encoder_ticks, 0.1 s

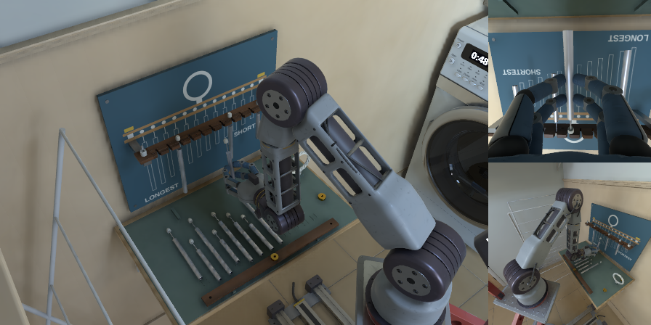R joints 28 48 139 18 -84 -89, 724 -332 174, 68 -70 -23, 72 70 -2, 8, tips 19 -12 146, 18 12 146, -18 12 146, -18 -12 146. Torso joints 459. Base. Camera 505 582 1165, 14 -69 -71, -98 -19 -1
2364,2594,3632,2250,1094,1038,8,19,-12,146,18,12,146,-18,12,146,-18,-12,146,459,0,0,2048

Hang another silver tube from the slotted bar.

2348,2608,3593,2257,1001,1041,0,19,-7,144,18,5,142,-18,4,143,-18,-4,143,459,0,0,2048
